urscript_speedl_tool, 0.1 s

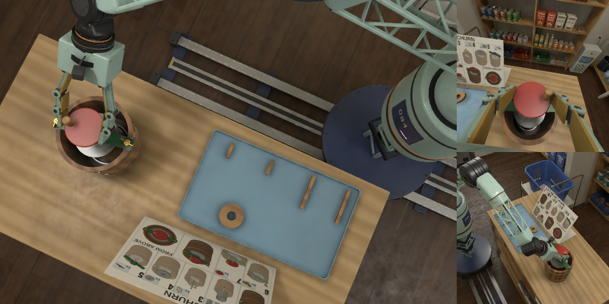R -348 1205 237, -27 73 -63, -92 0 39, 98. Base. Camera 1506, 1 99 14, 100 -1 0

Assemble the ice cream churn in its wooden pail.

speedl(in_tool([-0.048, 0.004, 0.037, 0.00, 0.00, 0.00]), a=5)
rq_move(127)
set_base([0.000, 0.000, 0.00])
